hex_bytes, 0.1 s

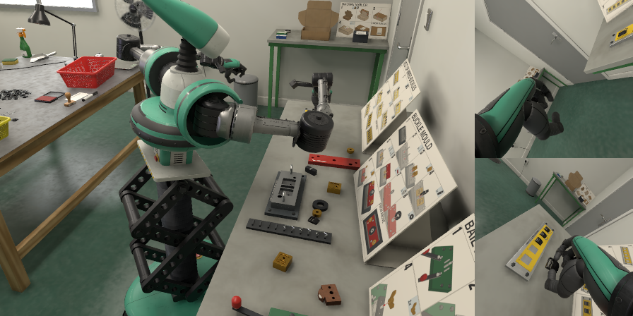R 318 620 1403, 9 99 11, 18 -13 98, 11, tips 17 28 107, 18 64 108, 7 44 65, -10 42 57, -22 42 52. L -2 602 1756, 24 90 37, -82 39 -42, 14, tips 17 -27 106, 17 -67 108, 6 -44 74, -10 -40 66, -21 -39 60. Base. Camera 731, 0 51 86, 100 1 0

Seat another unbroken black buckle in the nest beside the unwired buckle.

85589D8A683D829828FFF800800800800800800800800800800800800800800800800800800800800800DB0800800800800800800800800800800800800800800800800800800
